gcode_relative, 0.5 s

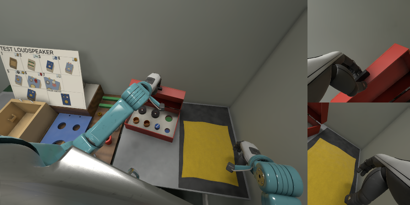R 378 -205 153, 0 0 -100, 100 -4 0, 65, tips 15 7 124, 21 87 126, 4 87 125. L 514 196 248, 41 4 -91, -91 -8 -41, 14, tips 16 -33 123, 21 -61 124, 5 -62 124. Base. Head 24 53. Camera 106 30 719, 56 24 -80, 40 -92 0

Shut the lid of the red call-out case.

T1 G91 G1 X0.0 Y0.0 Z0.0 A0.0 B0.0 C0.0 S65.2
T2 G91 G1 X-68.3 Y-5.7 Z-31.1 A1.3 B-13.1 C0.2 S0.0
T2 M100 (thumb) -1.0 0.9 2.1
T2 M100 (index) 0.1 1.2 0.7
T2 M100 (middle) 0.0 2.9 1.1
